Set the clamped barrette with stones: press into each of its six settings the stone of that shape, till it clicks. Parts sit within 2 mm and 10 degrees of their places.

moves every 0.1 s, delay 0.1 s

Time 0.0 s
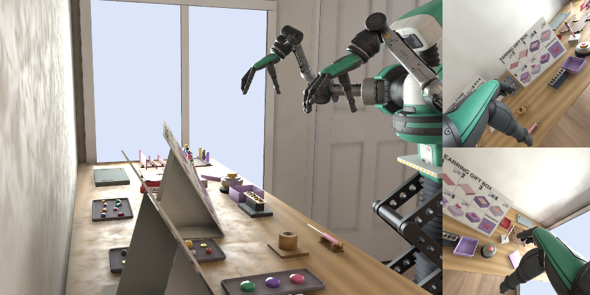C509 R540512621500600500400500499096t515488623i521606624m504606625r487607622l472604602e606512678 L573521514500600500600500500096t515512623i521394624m504394625r487393622l472396602e637529464

hold
R501497500e502495502 L501497500
R501490500e505483504 L501490500e502491500
R502480500500500501500e508471504 L502481500500500501500e503482501
R502473500e509466503 L502474500e503477502
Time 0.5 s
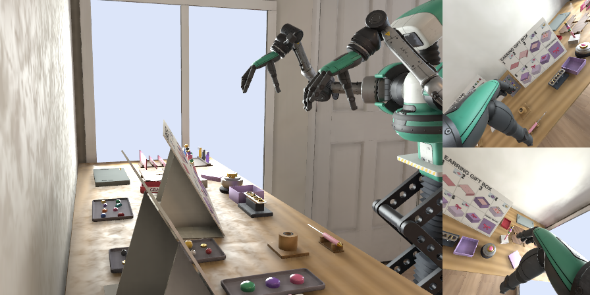C509 R540509621500600500400500499096t515488623i521606624m504606625r487607622l472604602e607509679 L573519514501600500600499500096t515512623i521394624m504394625r487393622l472396602e637527464

R502470500e508464501 L502471500e501474503
R501474500e507467500 L500474500e501476503
R500477500e507471500 L499477500e502477502
R499480500e506474500 L499479500e503478502
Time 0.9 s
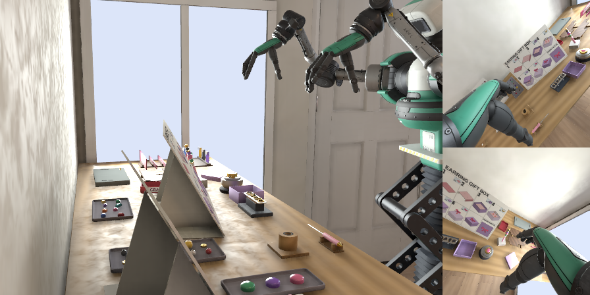C509 R541498621499600500400499499096t515488623i521606624m504606625r487607622l472604602e610495679 L574508514500600500600500500096t515512623i521394624m504394625r487393622l472396602e638517465

R499480500e506474500 L500480500e504478502
R500480500e506473500 L500479501e504478502
R500478500e506471500 L500478500e503477502
R499480500e505472500 L499479500e502478502
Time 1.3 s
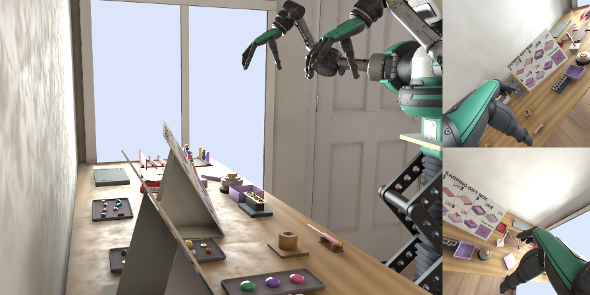C509 R540489621499600500400499499096t515488623i521606624m504606625r487607622l472604602e613484679 L574499514500600500600500500096t515512623i521394624m504394625r487393622l472396602e639508466

R499485500e505476501 L499485500500500499500e504481501
R499492500500500499500e504484502 L499492500e505487500
R499498501e503492502
hold
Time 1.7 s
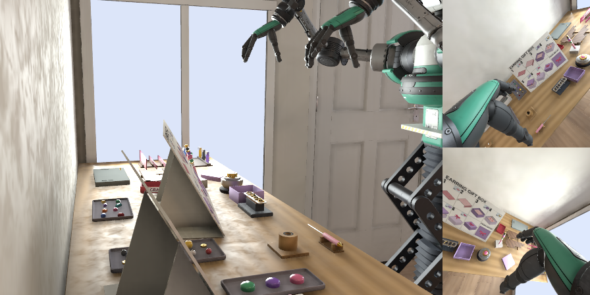C509 R540484621500600500400500499096t515488623i521606624m504606625r487607622l472604602e615474679 L573494514501600500600499500096t515512623i521394624m504394625r487393622l472396602e641500466

hold
hold
hold
hold
R501499498499500500500
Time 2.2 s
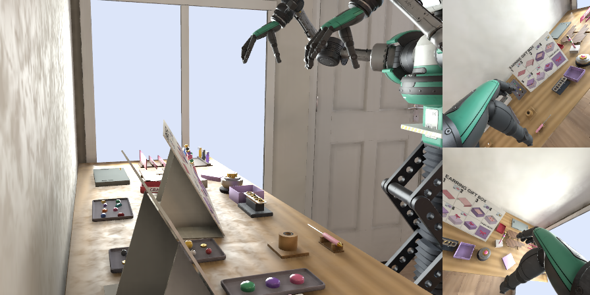C509 R540485621500600500400500499096t515488623i521606624m504606625r487607622l472604602e615474679 L573494514501600500600499500096t515512623i521394624m504394625r487393622l472396602e641501466

R502501496496501499500
R502503494492501498500
R503505491488502497500
R504506489484503496500
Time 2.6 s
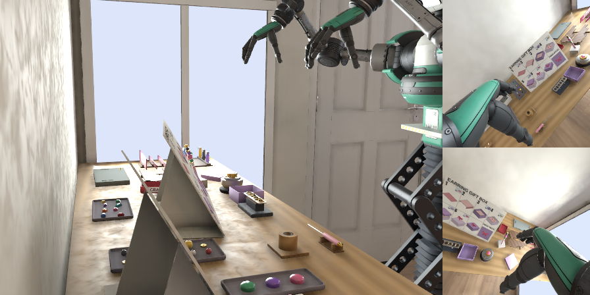C509 R541485619501600495400501500096t515488623i521606624m504606625r487607622l472604602e615475680 L573494514501600500600499500096t515512623i521394624m504394625r487393622l472396602e641501466

R506506486480504494500
R508504484476505493500
R510502482472507491500
R510500482469509488500
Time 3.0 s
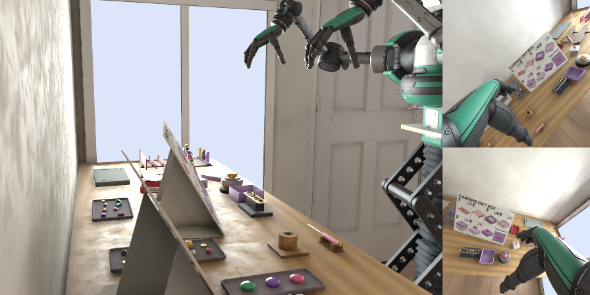C509 R543488612507595469400509504096t515488623i521606624m504606625r487607622l472604602e616480682 L573494514501600500600499500096t515512623i521394624m504394625r487393622l472396602e641501466

R511496484466510485500
R511491486463511482500e510526509
R511486491460513479500e512527510
R510481496458514476500e515528511
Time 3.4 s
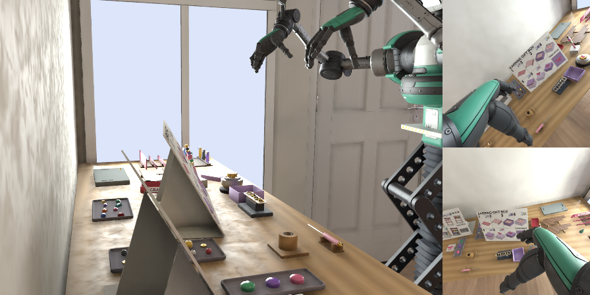C509 R548485604516568428405531508096t515488623i521606624m504606625r487607622l472604602e620489686 L573494514501600500600499500096t515512623i521394624m504394625r487393622l472396602e641501466

R509476504456515473500e519527513
R507471512455515470500e521526513
R505468521454514466500e524524514
R503466530452513463500e526523514
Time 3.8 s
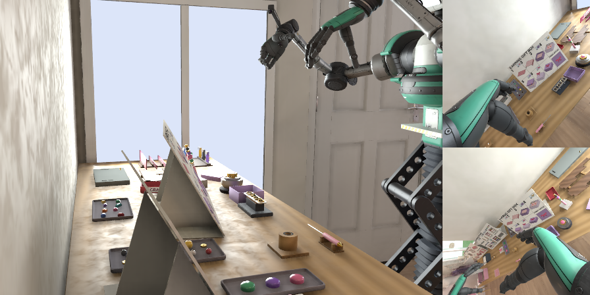C509 R551474604512508401424565496096t515488623i521606624m504606625r487607622l472604602e627499691 L573494514501600500600499500096t515512623i521394624m504394625r487393622l472396602e641500466

R501466540451512461500e529521514
R499468549450511459500e532518514
R498471555449508457500e533515514
R499475559449505457500e534512513
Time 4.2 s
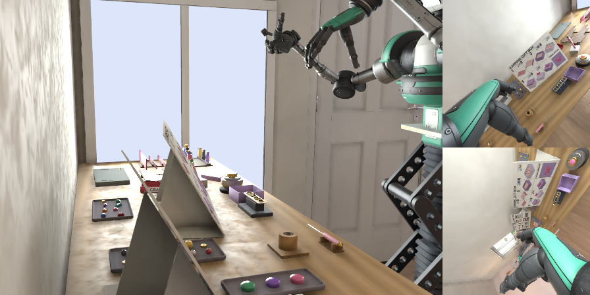C509 R550458619481445419462580454096t515488623i521606624m504606625r487607622l472604602e638507697 L573494514501600500600499500096t515512623i521394624m504394625r487393622l472396602e641500466

R499480562448502457500e534509513
R500483562447500457500e535503513
R501488559447497457500e534501512
R503491555446494459500e532497510
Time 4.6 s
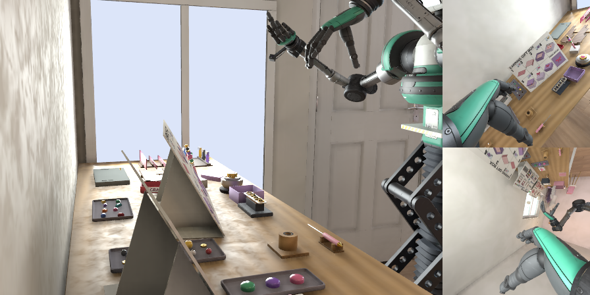C509 R548449646436429470499540408096t515488623i521606624m504606625r487607622l472604602e652510702 L573494514501600500600499500096t515512623i521394624m504394625r487393622l472396602e641501466

R504496548446492460500e531494510
R504499540446491461500e528490509
R504502531446489463500e526487509
R503503522446489464500e522483508
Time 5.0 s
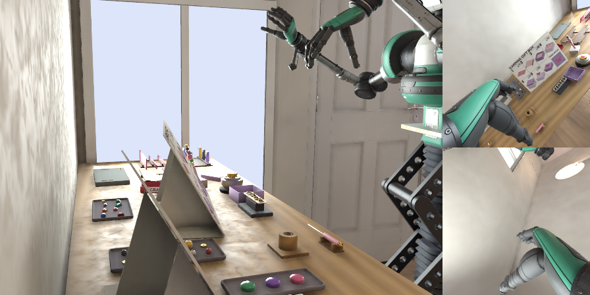C509 R548448667405468502510463408096t515488623i521606624m504606625r487607622l472604602e665507707 L573494514501600500600499500096t515512623i521394624m504394625r487393622l472396602e641500466

R502506515447489465500
R501507511448492467500
R498512513451497468500
R496519523457504469500 L500500500
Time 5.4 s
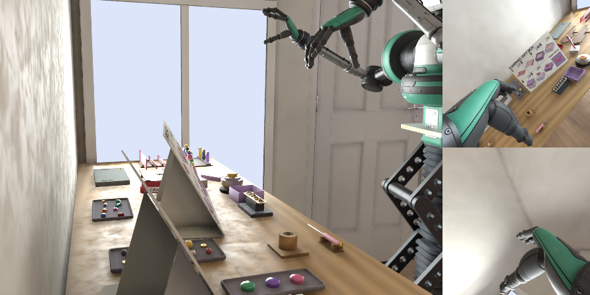C509 R549452674402516493488410459096t515488623i521606624m504606625r487607622l472604602e673499710 L573494514501600500600499500096t515512623i521394624m504394625r487393622l472396602e641500466

R498528537466512470500
R505538552478518470500
R514544561489520470500
R525548564496519470500
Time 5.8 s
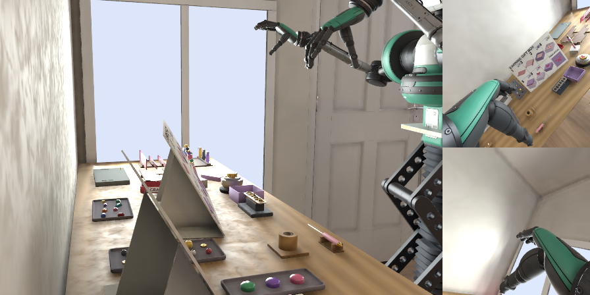C509 R549464688415551488448415510096t515488623i521606624m504606625r487607622l472604602e678495711 L573494514501600500600499500096t515512623i521394624m504394625r487393622l472396602e641500466

R536549561500515471500e522509496
R544549555503510471500e525508495
R551546548504506471500e524507494
R555540540503502473500e522505494
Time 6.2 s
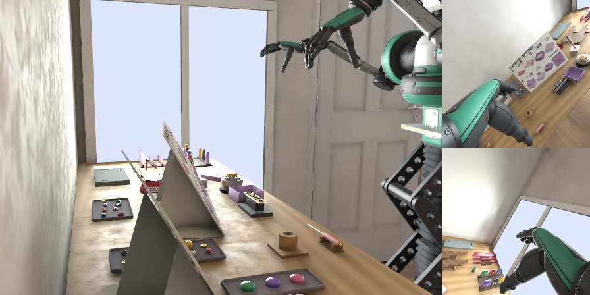C509 R563486712441580502423442526096t515488623i521606624m504606625r487607622l472604602e687499709 L573494514501600500600499500096t515512623i521394624m504394625r487393622l472396602e641501466

R556535532502499475500e522503494
R555530525501496477500e522505493
R553523519501494480500e519502493
R550519514500493482500e519501493
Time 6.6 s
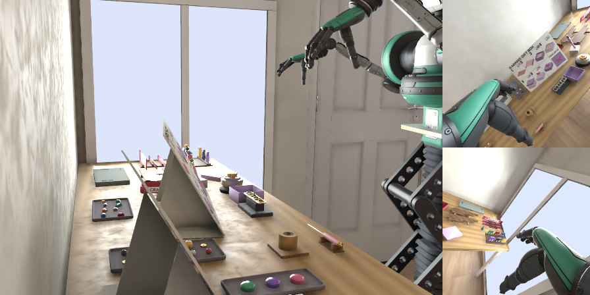C509 R587501726471596504407471524096t515488623i521606624m504606625r487607622l472604602e696502706 L573494514501600500600499500096t515512623i521394624m504394625r487393622l472396602e641501466

R545514510499493485500e516500494
R538510506499494488500e513499495
R532507505499494490500e510499496
R525505503499495492500e508499497
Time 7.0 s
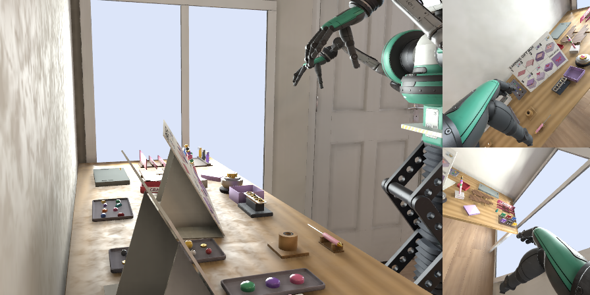C509 R606508730491600501402491516096t515488623i521606624m504606625r487607622l472604602e703502703 L574494514501600500600499500096t515512623i521394624m504394625r487393622l472396602e641500466

R519503502499496495500e505499498
R512501501500497497500
R506500501
hold
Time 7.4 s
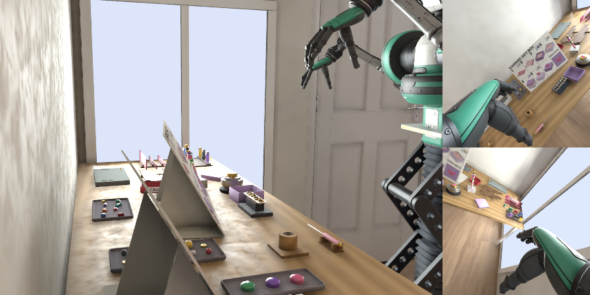C509 R615509731499600500400499510096t515488623i521606624m504606625r487607622l472604602e706502702 L573494514501600500600499500096t515512623i521394624m504394625r487393622l472396602e641501466

hold
hold
B500499502
B500496506
B500492512
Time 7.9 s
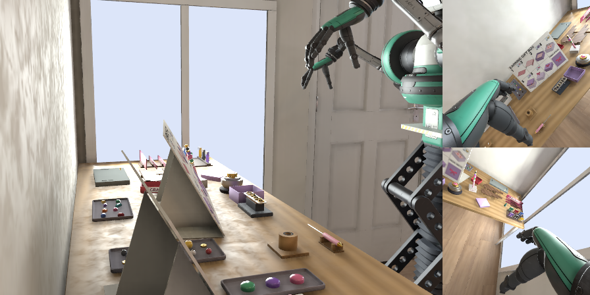C509 R615509730500600500400500509096t515488623i521606624m504606625r487607622l472604602e706502702 L574494514501600500600499500096t515512623i521394624m504394625r487393622l472396602e641501466

B499488519
B499484526
B499479533
B500475539
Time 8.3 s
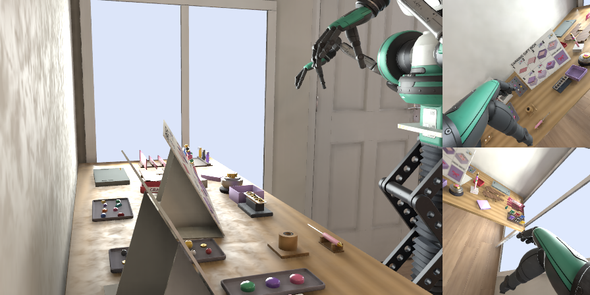C509 R606509732500600500400500503096t515488623i521606624m504606625r487607622l472604602e700502708 L578494513501600500600499506096t515512623i521394624m504394625r487393622l472396602e647501469

B500472545
B500468550
B500464556
B500461561
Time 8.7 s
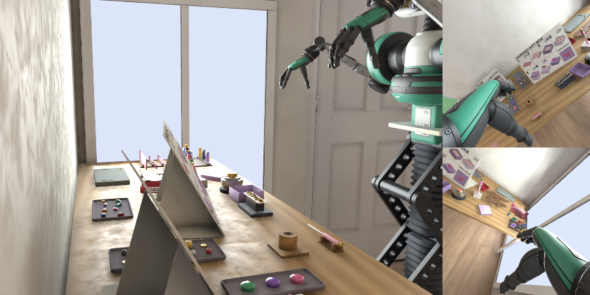C509 R587509732500600500400500490096t515488623i521606624m504606625r487607622l472604602e685502720 L588494512501600500598499519096t515512623i521394624m504394625r487393622l472396602e661501477

B500459566
B500456571
B501452575
B501450579
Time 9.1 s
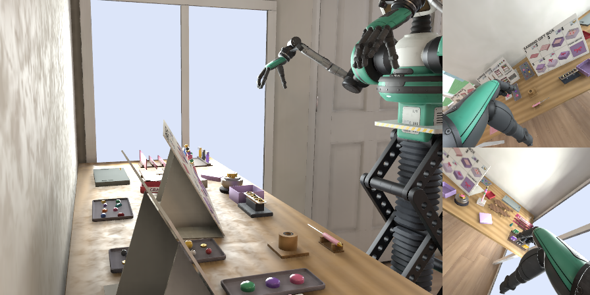C509 R560509729499600500404500471096t515488623i521606624m504606625r487607622l472604602e659502735 L602494513500600500593500537096t515512623i521394624m504394625r487393622l472396602e680501491

B501448582
B501447585
B501445587
B501444589
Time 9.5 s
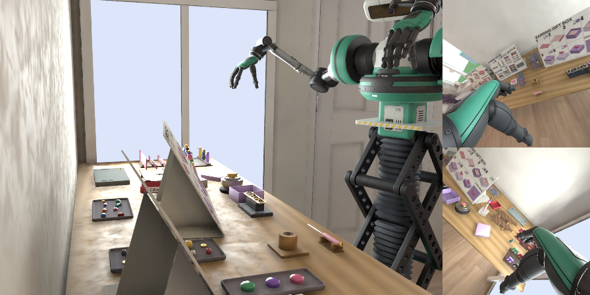C509 R528509719500600500413500450096t515488623i521606624m504606625r487607622l472604602e624502747 L619494518500600500582500558096t515512623i521394624m504394625r487393622l472396602e699501514

B502442591
B502442592
B502442592
B501442592
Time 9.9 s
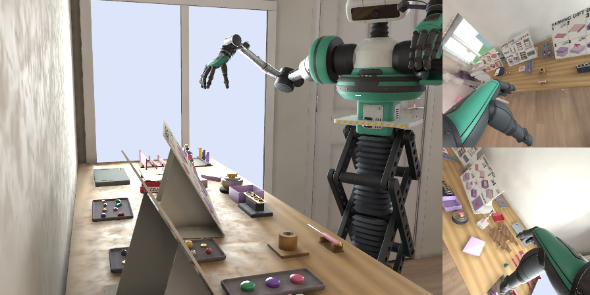C509 R497509698500600500429500430096t515488623i521606624m504606625r487607622l472604602e582502750 L636493527500600500564500577096t515512623i521394624m504394625r487393622l472396602e714501544

B502442592
R500500499 B502443591
B502444589
B501445586
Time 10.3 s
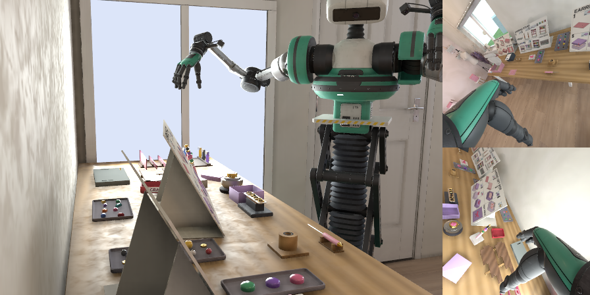C509 R472509671500600500449500414096t515488623i521606624m504606625r487607622l472604602e541502742 L650493541500600500543500590096t515512623i521394624m504394625r487393622l472396602e721501577

B501447584
B501449581
B501451578
B500453574
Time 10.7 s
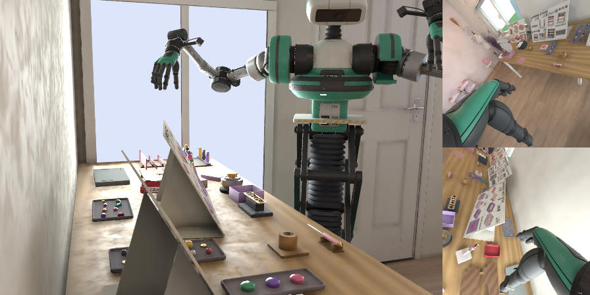C509 R455509641500600500471500404096t515488623i521606624m504606625r487607622l472604602e506502726 L659493556500600500520500598096t515512623i521394624m504394625r487393622l472396602e720501608

B500456570
B500459566
B500461561
B500465555
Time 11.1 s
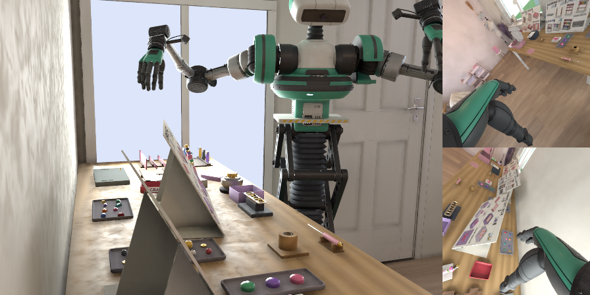C509 R448509613500600500490500401096t515488623i521606624m504606625r487607622l472604602e480502706 L664494570500600500501500600096t515512623i521394624m504394625r487393622l472396602e713501634

B500469549
B500473544
B499476538
B499480531
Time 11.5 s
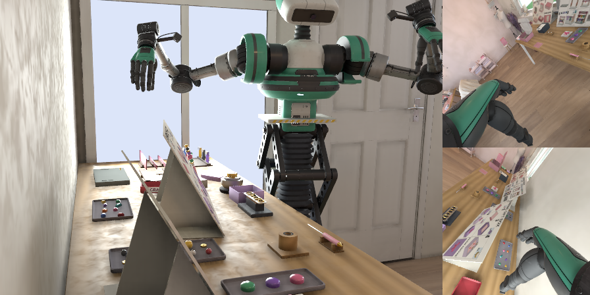C509 R445509593500600500503500400096t515488623i521606624m504606625r487607622l472604602e464502689 L665494579500600501487499599096t515512623i521394624m504394625r487393622l472396602e705501651

B499484524
B500488518
B500493512
hold
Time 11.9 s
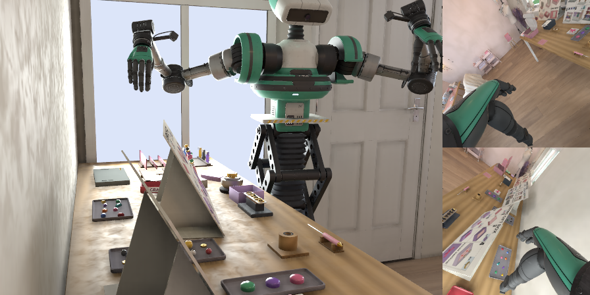C509 R445509584500600500510500400096t515488623i521606624m504606625r487607622l472604602e457502680 L665493584500600501481500598096t515512623i521394624m504394625r487393622l472396602e700501659

hold
hold
hold
hold
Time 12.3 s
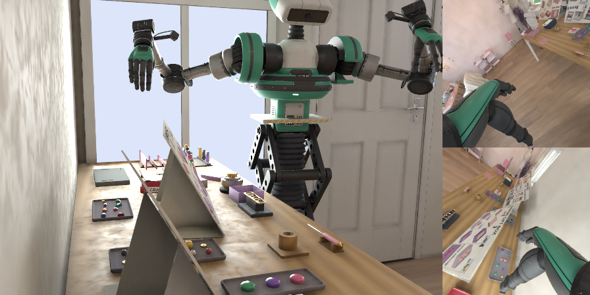C509 R446509583500600500510500401096t515488623i521606624m504606625r487607622l472604602e456502678 L666494585500600501480499598096t515512623i521394624m504394625r487393622l472396602e700500660

hold
hold
hold
hold
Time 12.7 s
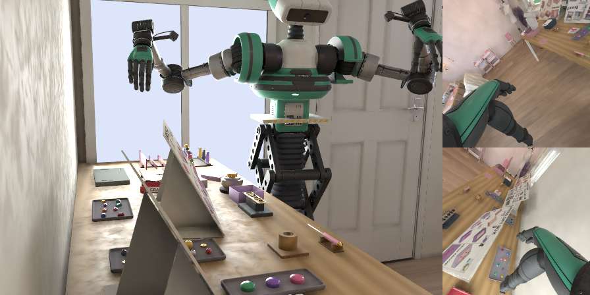C509 R445509583500600500510500401096t515488623i521606624m504606625r487607622l472604602e456502678 L666494585500600501480499598096t515512623i521394624m504394625r487393622l472396602e700501660

Rm500499500
Ri498500500m500485500r500492501l500498501
Ri496500500m500453485r500462496l502480507
Ri495500500m501446465r502438471l505449498
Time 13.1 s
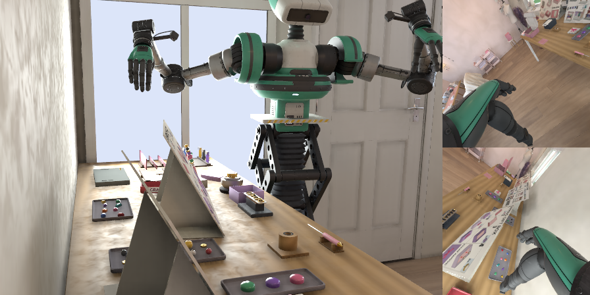C509 R446509583500600500510500401096t515488623i520606624m504595625r487600622l472602603e456502678 L666494585500600501481499598096t515512623i521394624m504394625r487393622l472396602e700501660

Rm502460454r502448450l507439471
Ri498500500m502484466r503476452l505461452
Rl502487463
Rm501499495l500501486
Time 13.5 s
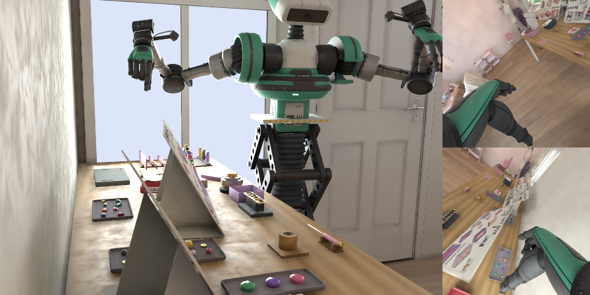C509 R446509583500600500510500401072t515488623i516605624m506544577r490540571l479538569e456502678 L666494585500600501481499598096t515512623i521394624m504394625r487393622l472396602e700501660

Rl501500498
R497501500t500505501i500495501m500500499r500500499l500501497
R492503499t500511502i500489502e500503497
R483508498500501500500t500512501i500489501e501509493
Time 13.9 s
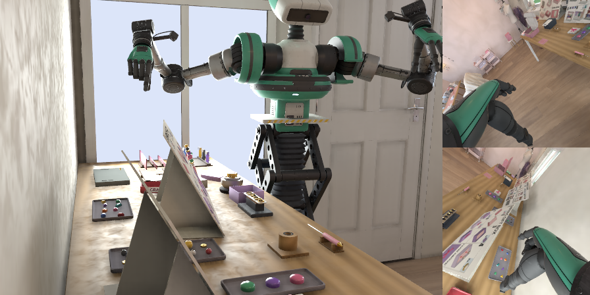C509 R445510583500600500510500401067t515491624i515602625m506544574r490540566l479539561e456502678 L666494585500600501481499598096t515512623i521394624m504394625r487393622l472396602e700500660

R473515496500503500500t500511499i500487495e502514488
R464525495500503500500t500510494i500489490e502513489
R458537494500504500500t500511487i501488484e502510493
R458547495500504500500t501511484i501490487e502507497
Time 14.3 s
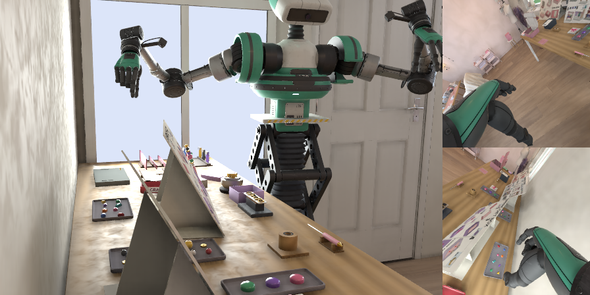C509 R433517582500600500507500400042t515507621i516584618m506544574r490540566l478539560e456506675 L666494585500600501481499598096t515512623i521394624m504394625r487393622l472396602e700500660

R462553496500504501500t501509488i501490493e502506499
R468557498500503501500t501511494i501490498
R472561499500503501500t500510498i500495500
R477562499t500504499i500495500
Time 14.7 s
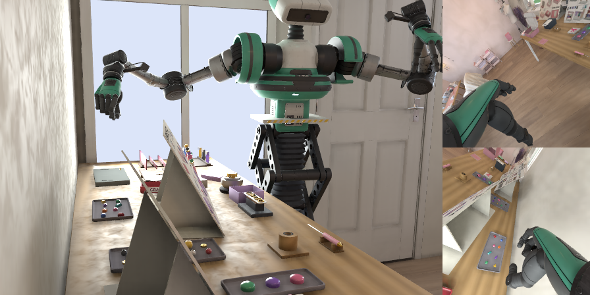C509 R419539580501600500503500400021t517521607i517570608m506544574r490540566l478539560e457509673 L666494585500600501480499598096t515512623i521394624m504394625r487393622l472396602e700501660

R481563499499502501500i500497500
R484564500499503501500t500499500e504512493
R486565501t500503500
R489561501500502501500t501504500
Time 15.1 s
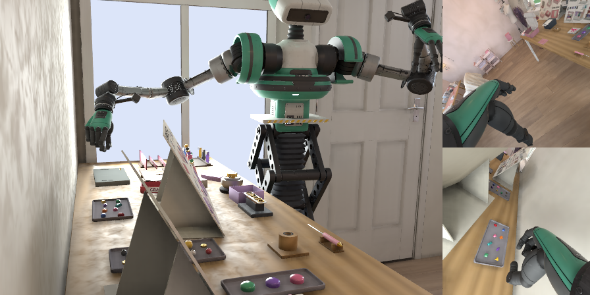C509 R411565580501600500499500400017t517523606i517567608m506544574r490540566l478539560e459514670 L666494585500600501481499598096t515512623i521394624m504394625r487393622l472396602e700501660

R492555500t500502499i500497499
R495543500499502501500t500501500i500499500
R497531501t500501499i500498499
R498519501t500501500i500501500
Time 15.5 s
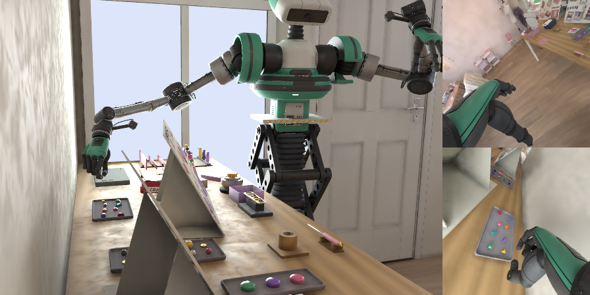C509 R408585580500600500497500400013t517526606i517565607m506544574r490540566l478539560e461520664 L666494585500600501481499598096t515512623i521394624m504394625r487393622l472396602e700501660

R499510500
R499505500
hold
R500501500
